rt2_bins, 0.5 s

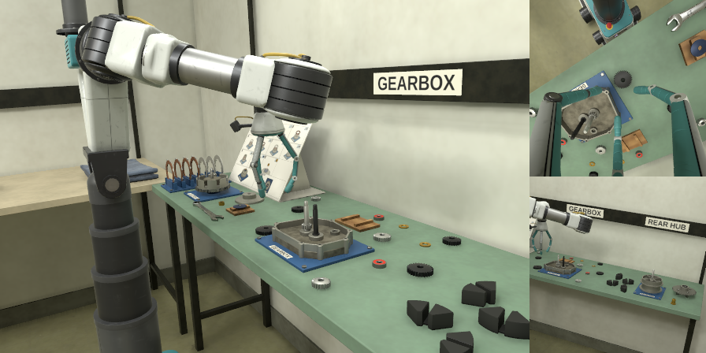R 384 -144 125, 0 -1 -100, 85 52 0, 70, tips 0 -41 200, 36 21 200, -36 21 199. Base. Camera -118 -1145 416, 43 88 -22, 89 -45 -6

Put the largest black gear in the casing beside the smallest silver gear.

0 125 134 100 128 128 128 152 128 128 128 128 128 128 128 128 128 128 128 128
